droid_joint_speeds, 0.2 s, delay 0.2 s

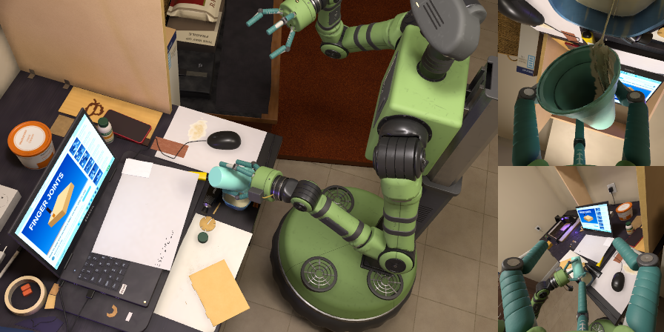R joints 39 17 -11 137 -121 83 7, 457 -21 387, 55 81 -22, 82 -57 -1, 102. L joints -25 16 5 139 -159 42 -139, 453 224 125, 93 -18 -31, -8 75 -66, 87. Torso joints 688. Camera 275 933 1379, 9 -51 -86, -95 -29 7

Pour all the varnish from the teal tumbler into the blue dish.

[0.00, 0.00, 0.00, 0.00, 0.00, 0.00, 0.00, 0.00, -0.01, 0.04, -0.04, 0.01, -0.06, -0.03, -0.07, 0.18, 0.000]
